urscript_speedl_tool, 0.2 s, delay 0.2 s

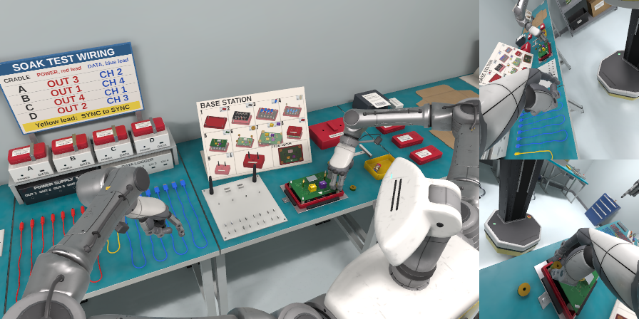R 341 944 974, 1 100 0, -59 1 -81, 13, tips 16 34 134, 26 63 135, 6 64 135, -11 47 61. L -224 767 598, -12 99 -8, -80 -14 -59, 0, tips 27 -85 102, 31 -119 131, 6 -44 70, -11 -41 63. Base. Camera 998, -1 65 76, 100 1 0

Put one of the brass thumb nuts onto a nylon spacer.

speedl(in_tool([-0.001, -0.003, 0.003, 0.03, 0.00, 1.61]), a=5) # right
rq_move(254) # right
set_thumb([0.000, 0.000, 0.000]) # right
set_index([0.000, 0.000, 0.000]) # right
set_middle([0.001, -0.005, -0.004]) # right
set_ring([0.000, 0.000, 0.000]) # right
speedl(in_tool([0.000, 0.000, 0.000, 0.00, 0.00, 0.00]), a=5) # left
rq_move(255) # left
set_thumb([0.000, 0.000, 0.000]) # left
set_index([0.000, 0.000, 0.000]) # left
set_middle([0.000, 0.000, 0.000]) # left
set_ring([0.000, 0.000, 0.000]) # left
set_base([0.000, 0.000, 0.00])
